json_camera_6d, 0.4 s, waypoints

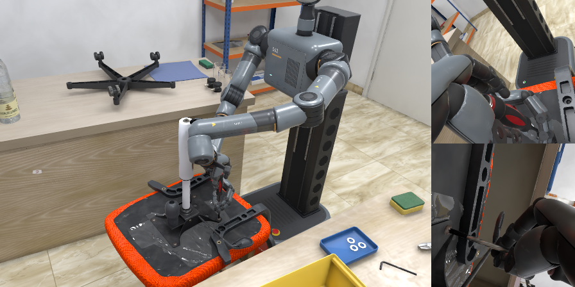R 8 237 1288, -33 85 -41, 93 22 -30, 0, tips 15 43 123, 24 51 125, 6 51 125, -13 47 120. L 15 126 1216, -1 81 59, -44 53 -73, 44, tips 17 -16 123, 26 -77 125, 6 -77 125, -13 -41 66. Camera 1584, 3 -84 -54
{"right": {"position": [0.008, 0.237, 1.288], "rotation": [0.164, 0.475, 0.864, 0.930, 0.218, -0.297], "gripper": 0.000, "thumb": [0.015, 0.043, 0.123], "index": [0.024, 0.051, 0.125], "middle": [0.006, 0.051, 0.125], "ring": [-0.013, 0.047, 0.120]}, "left": {"position": [0.015, 0.126, 1.216], "rotation": [0.897, 0.267, -0.352, -0.442, 0.528, -0.725], "gripper": 0.044, "thumb": [0.017, -0.016, 0.123], "index": [0.026, -0.077, 0.125], "middle": [0.006, -0.077, 0.125], "ring": [-0.013, -0.041, 0.066]}}

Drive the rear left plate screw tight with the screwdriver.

{"right": {"position": [0.008, 0.237, 1.288], "rotation": [0.162, 0.474, 0.865, 0.930, 0.219, -0.294], "gripper": 0.000, "thumb": [0.018, 0.050, 0.121], "index": [0.023, 0.044, 0.123], "middle": [0.006, 0.048, 0.124], "ring": [-0.013, 0.047, 0.121]}, "left": {"position": [0.016, 0.127, 1.217], "rotation": [0.925, -0.220, 0.310, 0.380, 0.547, -0.746], "gripper": 0.044, "thumb": [0.017, -0.016, 0.123], "index": [0.026, -0.077, 0.125], "middle": [0.006, -0.078, 0.125], "ring": [-0.013, -0.041, 0.067]}}
